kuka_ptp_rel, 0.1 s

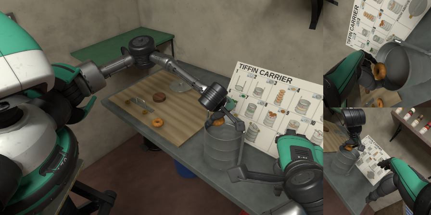R joints 84 7 -37 48 88 -75 -50, 651 38 278, 8 38 -92, 20 90 39, 96, tips 15 -12 123, 21 106 124, 4 106 125, -13 107 122, -28 104 102. L joints 110 46 -104 96 60 -108 83, 527 311 176, -31 30 -90, -69 -73 -1, 33, tips 15 -13 124, 15 -78 125, 7 -44 64, -10 -41 58, -21 -41 53. Torso joints 236. Base. Camera 483 -313 706, -19 78 -60, 98 16 -10

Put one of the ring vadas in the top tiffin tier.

R: PTP_REL {A1 -0.04, A2 0.05, A3 0.00, A4 0.12, A5 0.00, A6 0.00, A7 0.05}
L: PTP_REL {A1 -1.03, A2 -0.08, A3 -0.20, A4 -0.04, A5 -0.59, A6 0.63, A7 0.66}
L: GRIP(17.9)
